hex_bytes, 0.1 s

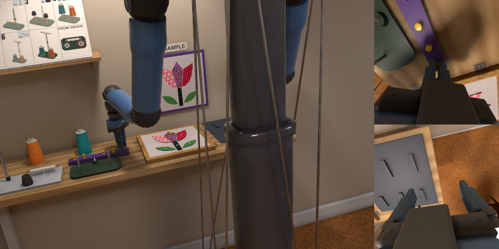R 338 473 1612, 0 100 0, 96 0 26, 94. L -337 570 1364, 0 100 0, 32 0 95, 10. Base. Camera 614, -4 35 94, 99 10 0

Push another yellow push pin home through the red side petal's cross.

8008008008008008000007FF7F874A800800800FF5800800800
